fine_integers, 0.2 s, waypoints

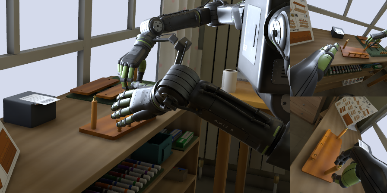R 410 -262 95, 3 4 -100, 56 83 5, 25, tips 15 27 124, 24 67 125, 7 67 125, -10 41 65, -22 38 59. L 335 201 159, -34 -74 -58, -93 37 7, 29, tips 56 -104 74, 27 -143 97, 4 -153 102, -18 -145 97, -39 -122 87. Base. Camera 372 1247 469, 0 -97 -26, -100 -1 6
40978,-26250,9527,9088,29922,756,2450,1535,2728,12404,2351,6693,12538,666,6665,12500,-1007,4054,6455,-2153,3845,5902,33545,20086,15852,12938,-18397,5867,2926,5553,-10392,7441,2677,-14328,9673,422,-15309,10159,-1760,-14523,9741,-3944,-12179,8686,0,0,0

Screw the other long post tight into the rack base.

41040,-26134,9536,3538,31220,806,2449,1525,2745,12404,2350,6726,12539,669,6668,12501,-1007,4054,6625,-2127,3845,5923,33522,20086,15850,12929,-18381,5867,2922,5566,-10376,7502,2689,-14248,9753,422,-15351,10237,-1759,-14496,9683,-3983,-12369,8380,-4,4,2
